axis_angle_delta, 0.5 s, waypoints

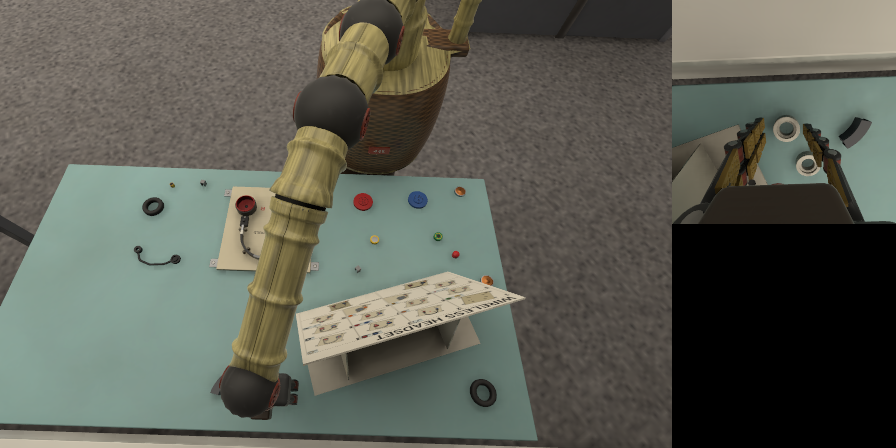R 827 -238 47, 0 0 -100, 0 -100 0, 61. Base. Camera 851 -122 887, -47 1 -88, -3 100 2

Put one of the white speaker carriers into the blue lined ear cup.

position: -0.5 -0.5 -2.0
base: 0.0 0.0 0.0
